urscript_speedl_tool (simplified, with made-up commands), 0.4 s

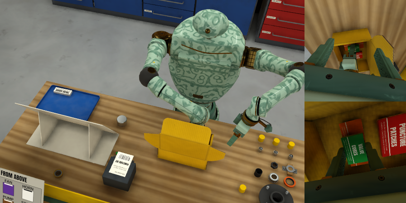R 209 1315 881, -5 98 -17, -96 0 28, 39. L 369 1147 824, -27 96 0, -57 -16 -80, 81. Base. Camera 1359, 1 75 67, 100 -1 0

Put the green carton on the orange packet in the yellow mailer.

right: speedl(in_tool([-0.003, 0.000, 0.021, 0.00, 0.00, 0.00]), a=5)
right: rq_move(188)
left: speedl(in_tool([0.000, 0.000, 0.000, 0.00, 0.00, 0.00]), a=5)
left: rq_move(67)
set_base([0.000, 0.000, 0.000])
